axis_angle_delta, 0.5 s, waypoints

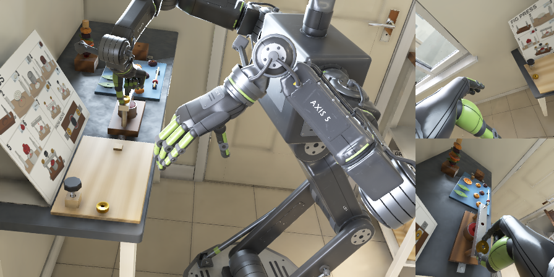R 456 -196 121, 0 -2 -100, -52 -86 2, 13, tips 13 26 124, 15 65 125, 6 44 64, -9 41 57, -21 41 52. L 407 359 325, 0 -1 -100, -100 0 0, 96, tips 15 12 123, 21 -106 124, 4 -106 125, -13 -107 122, -28 -104 102. Base. Camera 613 987 806, -28 -78 -56, -96 26 13

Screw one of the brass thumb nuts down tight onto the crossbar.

right position: 0.1 0.0 0.1; rotation: 0.01 -0.02 -1.00 65.6; gripper: 0.0; thumb: 0.7 1.3 -0.3; index: 0.2 -1.3 -0.4; middle: 0.0 0.0 0.0; ring: -0.1 0.3 -0.2; little: 0.0 0.0 0.0
left position: 0.0 0.0 0.0
base: 0.0 0.0 0.0
